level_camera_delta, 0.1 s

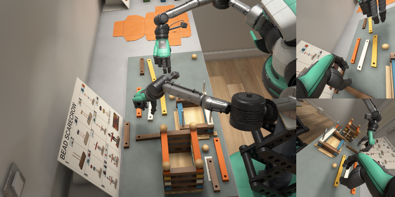R 4 893 1190, 2 100 -1, -6 -1 -100, 31, tips 15 24 124, 24 70 125, 6 70 126, -10 40 66, -21 38 60. L -86 918 948, 2 100 0, 70 -1 -71, 31, tips 15 -24 125, 24 -70 126, 6 -70 125, -9 -40 65, -21 -39 59. Base. Camera 1886, -6 67 74, 100 10 0

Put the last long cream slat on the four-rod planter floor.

R473518539501534501499t500500500i500500500m500500500r500500500l500500500 L503527559500465501501t500500500i500501500m500500500r500500500l501500500 B500500500
